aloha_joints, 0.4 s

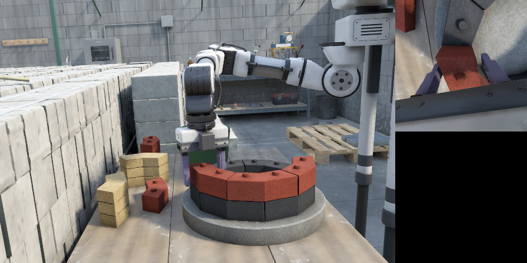R joints 5 102 -94 100 -79 83 157, 600 368 102, 0 1 -100, -88 -47 0, 72. Torso joints 606. Base. Camera 455 1151 389, 19 -96 -22, -98 -18 -5
[0.082, 1.782, -1.649, 1.752, -1.373, 1.449, 2.735, 0.65, 0.606, 0.000, 0.000, 0.000]

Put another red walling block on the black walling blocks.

[0.087, 1.835, -1.590, 1.732, -1.309, 1.502, 2.720, 0.65, 0.606, 0.000, 0.000, 0.000]
